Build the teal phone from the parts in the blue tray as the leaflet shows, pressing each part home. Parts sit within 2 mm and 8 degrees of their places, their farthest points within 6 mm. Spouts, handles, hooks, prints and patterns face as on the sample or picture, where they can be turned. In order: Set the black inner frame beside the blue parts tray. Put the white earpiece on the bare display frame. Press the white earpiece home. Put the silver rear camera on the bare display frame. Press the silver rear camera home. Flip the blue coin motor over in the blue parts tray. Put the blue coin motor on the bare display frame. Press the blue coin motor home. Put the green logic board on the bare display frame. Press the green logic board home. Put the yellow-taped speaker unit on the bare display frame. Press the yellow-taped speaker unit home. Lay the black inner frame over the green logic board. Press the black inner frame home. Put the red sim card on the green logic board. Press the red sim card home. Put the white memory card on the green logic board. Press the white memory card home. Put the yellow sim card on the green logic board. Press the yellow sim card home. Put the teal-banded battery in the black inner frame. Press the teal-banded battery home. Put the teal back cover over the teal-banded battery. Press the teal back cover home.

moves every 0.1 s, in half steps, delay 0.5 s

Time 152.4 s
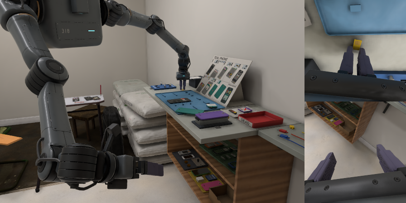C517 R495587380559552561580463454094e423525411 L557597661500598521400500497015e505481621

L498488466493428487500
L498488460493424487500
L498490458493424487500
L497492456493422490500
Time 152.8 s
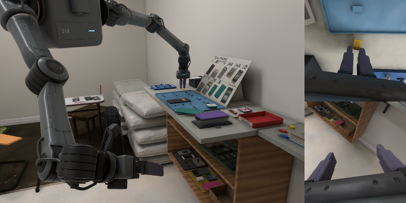C517 R495587380559552561580463454094e423525411 L557594660499598520401501489015e504478622

L500494456493422490500
L500496456495424491500
L497496456495422491500
L498496458495422491500
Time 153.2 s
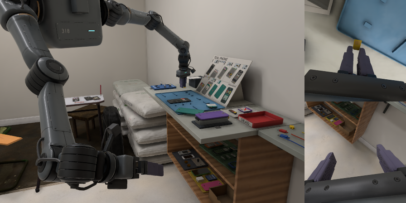C517 R495587380559552561580463454094e423525411 L557591652500599515425510435015e501473625

L498496458494422494500
L500498456494422494500
L498498455494422494500
L497500456494422494500
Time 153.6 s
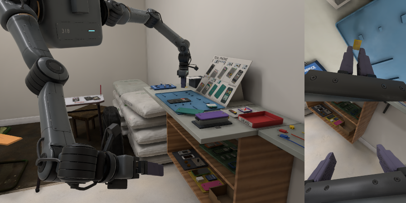C517 R495587380559552561580463454094e423525411 L557589642500599510475510404015e500470626

L498500458496422496500
L498500458496422496500
L500500456496422496500
L500500456496422496500
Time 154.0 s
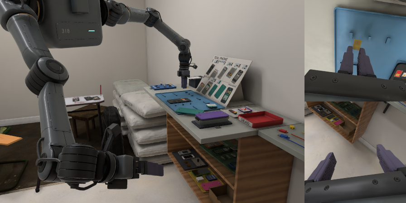C517 R495587380559552561580463454094e423525411 L556589632501600506535506406015e500469626

L498500458496422496500
L498500458496422496500
L498502458497422497500
L497504456497422497500
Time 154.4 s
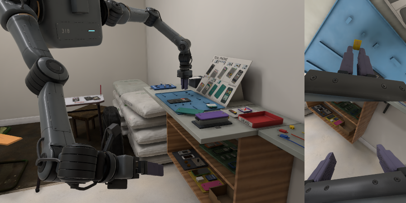C517 R495587380559552561580463454094e423525411 L556589624501600504577502436015e500469626

L500504456496422496500
L498502458496422496500
L500502459496422496500
L500504459496422496500
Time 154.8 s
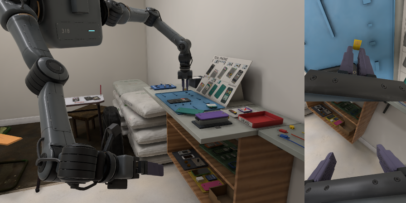C517 R495587380559552561580463454094e423525411 L556588613503600503600497499015e500469626

L498506458493424496500
L498508458494424494500
L500508459494422494500
L500508462493422496500
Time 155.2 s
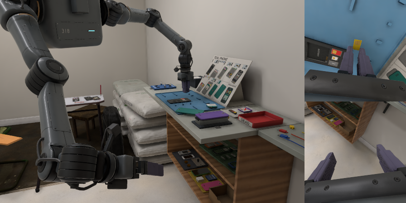C517 R495587380559552561580463454094e423525411 L555589603505600502583495556015e502471625

L499510465493424496500
L499514473496432496500
L499514479496444496500
L499510487497468497500
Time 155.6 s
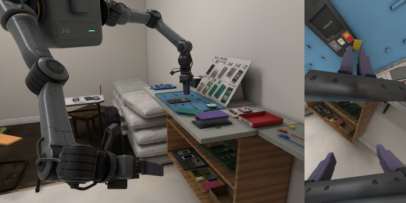C517 R495587380559552561580463454094e423525411 L555590595507600502544495590015e503472624

L500504497499490499500
hold
hold
hold
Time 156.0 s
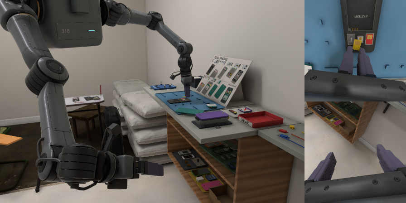C517 R495587380559552561580463454094e423525411 L555593587510599503489498599015e505475621

L499502499503500489500
L499502499505498479500
L497504500503498486500
L500508503502500496500
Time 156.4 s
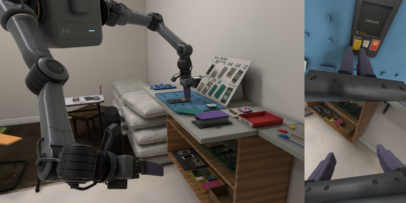C517 R495587380559552561580463454094e423525411 L555594586511599503474500597015e505476621

L503508500
L503506500
L500504500
L500504500
